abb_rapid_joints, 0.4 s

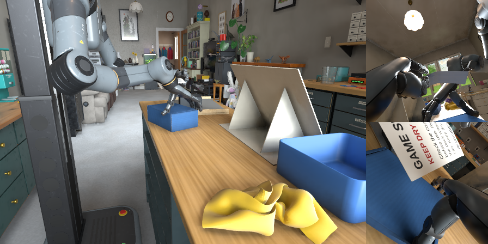R joints -3 41 -45 124 6 -60 36, 426 -113 862, -2 0 -100, 93 38 -2, 96, tips 17 -37 106, 32 130 106, 6 129 108, -20 129 105. L joints 14 26 -22 83 138 -73 -80, 448 -2 971, -22 -92 -32, -24 37 -90, 21, tips 25 -66 109, 29 -102 125, 6 -104 125, -13 -40 66. Torso joints 747. Base. Camera 194 -1040 1096, 25 93 -27, 97 -26 -1
T_ROB_R: MoveAbsJ [-2.7,41.0,-44.6,124.1,5.6,-60.4,36.2], vmax, fine, tool0;
T_ROB_R: g_MoveTo 96.0;
T_ROB_R: Set_thumb [17.1,-37.2,106.0];
T_ROB_R: Set_index [31.8,129.5,106.4];
T_ROB_R: Set_middle [5.6,129.0,108.3];
T_ROB_R: Set_ring [-20.4,129.3,104.9];
T_ROB_L: MoveAbsJ [13.5,26.1,-22.4,83.4,137.7,-72.9,-80.5], vmax, fine, tool0;
T_ROB_L: g_MoveTo 20.5;
T_ROB_L: Set_thumb [24.7,-65.8,109.5];
T_ROB_L: Set_index [28.6,-101.6,125.0];
T_ROB_L: Set_middle [5.6,-104.1,124.6];
T_ROB_L: Set_ring [-13.1,-40.4,66.4];
Set_torso [747.4];
Set_base [0.0,0.0,0.0];

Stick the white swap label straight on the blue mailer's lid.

T_ROB_R: MoveAbsJ [-2.9,41.5,-44.1,124.8,6.0,-60.4,36.0], vmax, fine, tool0;
T_ROB_R: Set_thumb [16.9,-38.7,104.5];
T_ROB_R: Set_index [32.3,130.4,105.6];
T_ROB_R: Set_middle [5.6,130.7,107.5];
T_ROB_R: Set_ring [-20.9,130.1,104.0];
T_ROB_L: Set_thumb [24.6,-66.0,109.4];
T_ROB_L: Set_index [28.6,-103.6,123.9];
T_ROB_L: Set_middle [5.6,-104.7,125.1];
T_ROB_L: Set_ring [-13.2,-40.4,66.5];
